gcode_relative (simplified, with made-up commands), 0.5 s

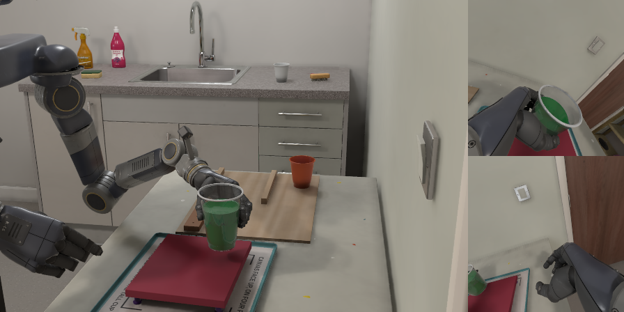R 447 -304 243, 28 74 -62, 94 -35 0, 18, tips 15 24 124, 15 70 125, 7 44 74, -10 40 66, -22 39 59. L 539 65 145, 21 -89 -41, -97 -23 0, 72, tips 15 -7 125, 20 -97 127, 3 -91 125, -13 -89 122, -28 -92 108. Base. Camera 903 -991 646, -28 91 -31, 96 29 -2

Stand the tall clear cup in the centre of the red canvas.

T1 G91 G1 X-0.1 Y-0.3 Z-0.1
T2 G91 G1 X-43.0 Y-29.9 Z-9.2 A0.1 B0.1 C-2.6 S56.4
T2 M100 (ring) -1.1 -1.4 0.0
